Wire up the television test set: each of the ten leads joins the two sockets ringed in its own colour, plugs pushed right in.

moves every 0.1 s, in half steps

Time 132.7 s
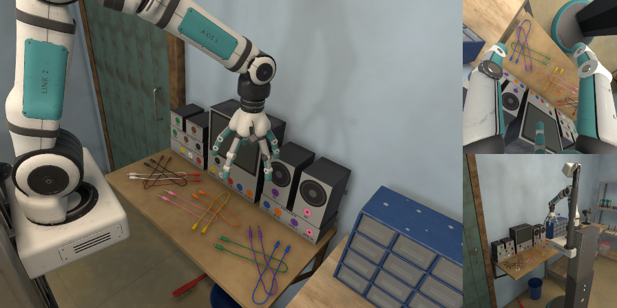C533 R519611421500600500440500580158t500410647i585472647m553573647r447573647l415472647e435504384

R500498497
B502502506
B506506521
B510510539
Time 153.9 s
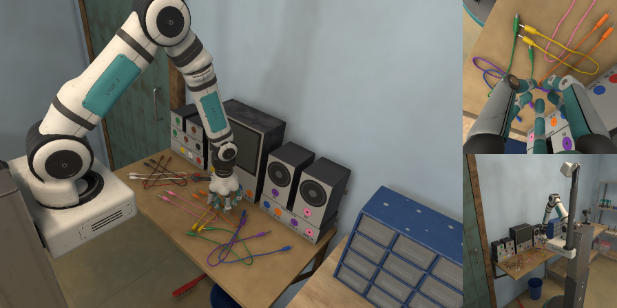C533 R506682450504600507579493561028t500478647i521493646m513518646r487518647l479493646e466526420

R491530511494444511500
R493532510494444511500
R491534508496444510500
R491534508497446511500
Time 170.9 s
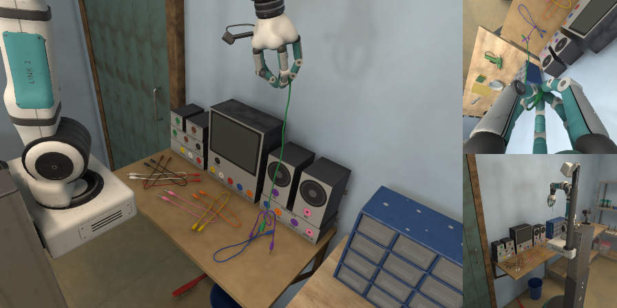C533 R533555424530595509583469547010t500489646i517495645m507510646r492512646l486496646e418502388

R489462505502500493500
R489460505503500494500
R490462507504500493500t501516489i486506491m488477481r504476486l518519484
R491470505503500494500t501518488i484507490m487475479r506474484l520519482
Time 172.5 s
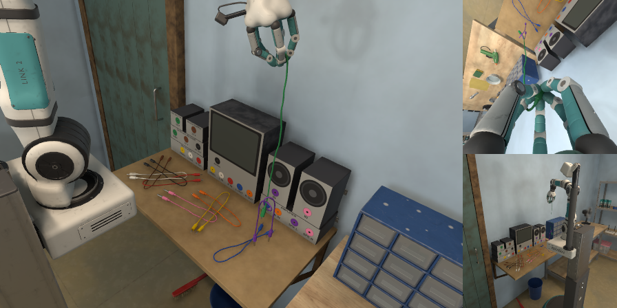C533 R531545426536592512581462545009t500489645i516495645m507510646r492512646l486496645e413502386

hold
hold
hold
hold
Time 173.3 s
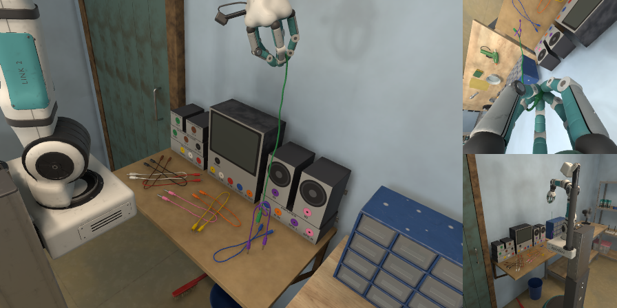C533 R531545426536592512581462545009t500489645i516495645m507510646r492512646l486496645e413502386

hold
hold
hold
hold
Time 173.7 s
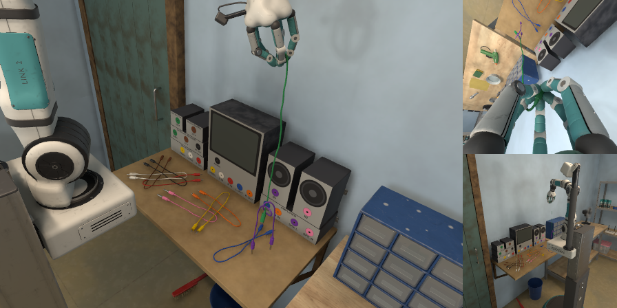C533 R531545426536592512581462545009t500489645i516495645m507510646r492512646l486496645e413502386

hold
hold
hold
hold
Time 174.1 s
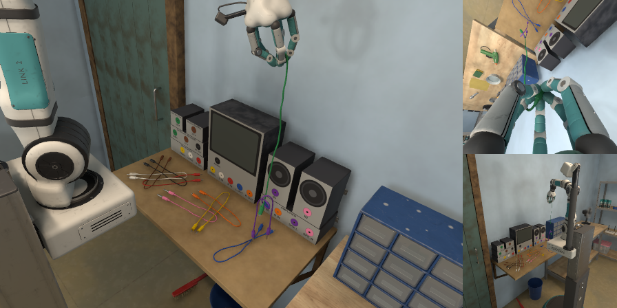C533 R531545426536592512581462545009t500489645i516495645m507510646r492512646l486496645e413502386

hold
hold
hold
hold
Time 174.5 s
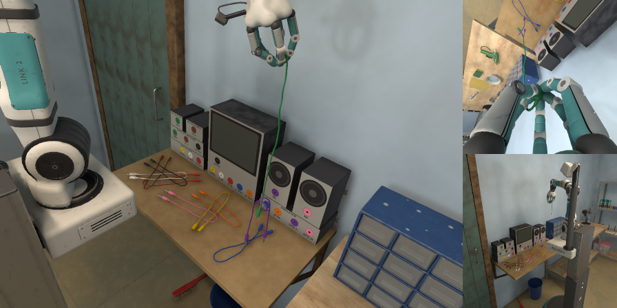C533 R531545426536592512581462545009t500489645i516495645m507510646r492512646l486496645e413502386

hold
hold
hold
hold
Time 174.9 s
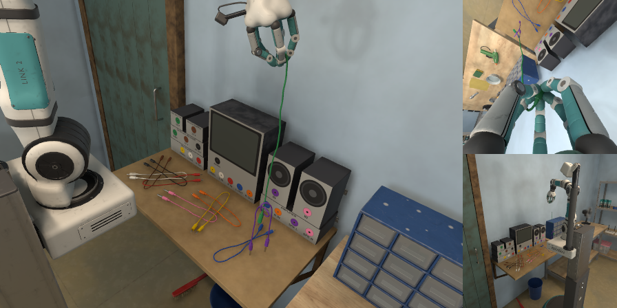C533 R531545426536592512581462545009t500489645i516495645m507510646r492512646l486496645e413502386

hold
hold
hold
hold
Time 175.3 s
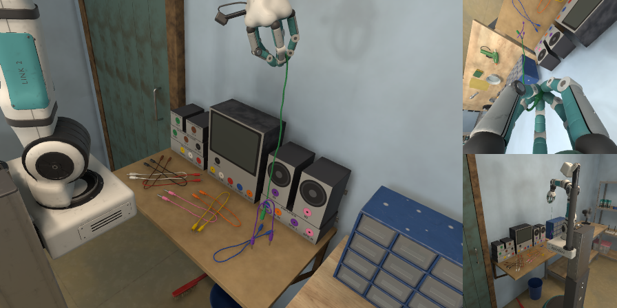C533 R531545426536592512581462545009t500489645i516495645m507510646r492512646l486496645e413502386

hold
hold
hold
hold
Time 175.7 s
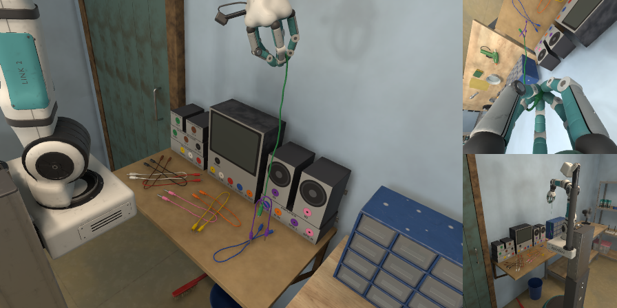C533 R531545426536592512581462545009t500489645i516495645m507510646r492512646l486496645e413502386

hold
hold
hold
hold
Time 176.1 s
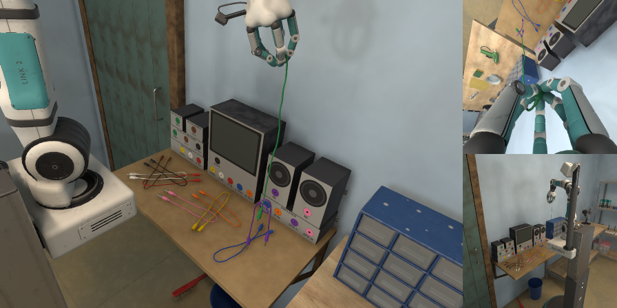C533 R531545426536592512581462545009t500489645i516495645m507510646r492512646l486496645e413502386

R499498499
hold
hold
hold
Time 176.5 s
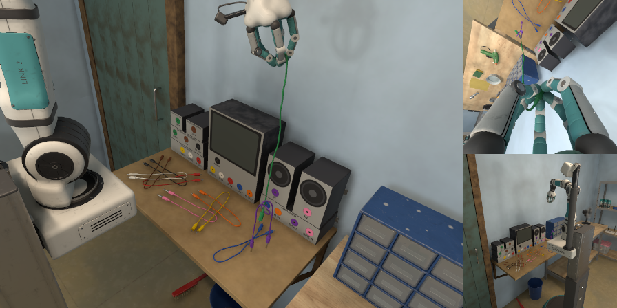C533 R530545426536592512581462545009t500489645i516495645m507510646r492512646l486496645e413502386

hold
hold
hold
hold
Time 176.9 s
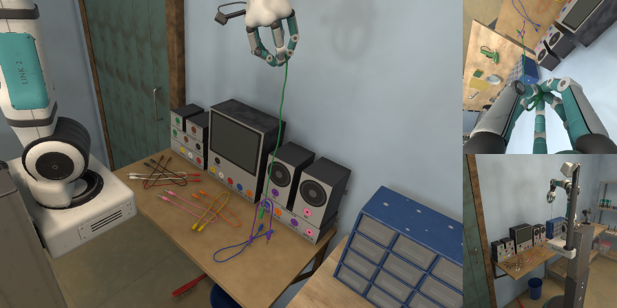C533 R531545426536592512581462545009t500489645i516495645m507510646r492512646l486496645e413502386

hold
Rr508472481
hold
hold
